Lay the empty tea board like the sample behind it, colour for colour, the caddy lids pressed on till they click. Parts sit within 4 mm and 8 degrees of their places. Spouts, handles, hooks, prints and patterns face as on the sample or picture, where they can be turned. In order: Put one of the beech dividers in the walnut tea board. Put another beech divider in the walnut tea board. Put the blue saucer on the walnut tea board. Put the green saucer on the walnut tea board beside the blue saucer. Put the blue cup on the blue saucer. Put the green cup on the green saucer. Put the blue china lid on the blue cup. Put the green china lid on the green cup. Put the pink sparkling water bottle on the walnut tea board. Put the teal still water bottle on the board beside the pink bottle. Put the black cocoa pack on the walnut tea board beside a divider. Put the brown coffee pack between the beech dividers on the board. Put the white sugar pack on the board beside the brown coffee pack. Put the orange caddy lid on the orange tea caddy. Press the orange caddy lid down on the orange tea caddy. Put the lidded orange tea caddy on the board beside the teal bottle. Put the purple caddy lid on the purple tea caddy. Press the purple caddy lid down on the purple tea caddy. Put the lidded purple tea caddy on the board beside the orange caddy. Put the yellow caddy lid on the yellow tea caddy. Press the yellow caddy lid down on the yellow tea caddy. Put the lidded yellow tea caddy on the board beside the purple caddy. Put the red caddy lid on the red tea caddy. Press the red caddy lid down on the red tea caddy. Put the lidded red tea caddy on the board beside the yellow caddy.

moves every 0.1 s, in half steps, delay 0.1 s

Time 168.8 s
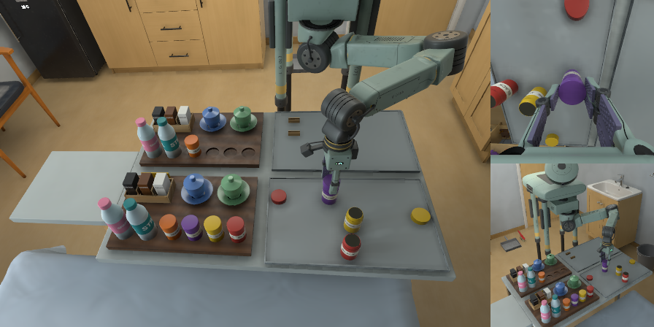C549 R539678381501600500503500600043e612622433

R500512500
hold
R500500500
R500496500
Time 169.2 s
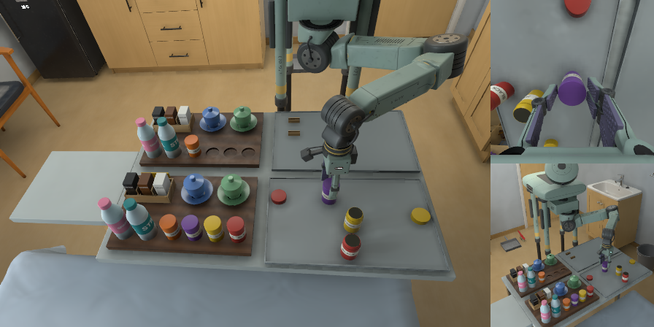C549 R539680380500600500503500600053e612623433

R500488500
R500478500
R500474500
R500476500
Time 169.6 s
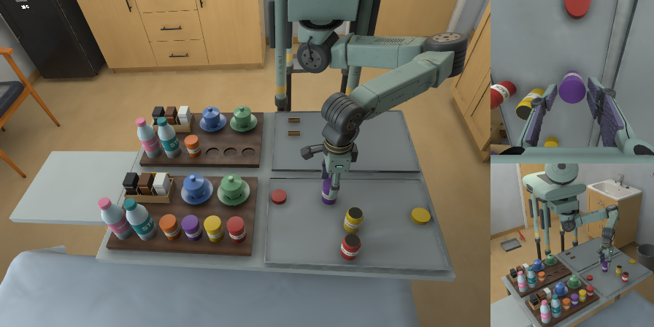C549 R539677381500600500503500600053e612621434

R498484501
hold
R500500500
R500502500502500499467
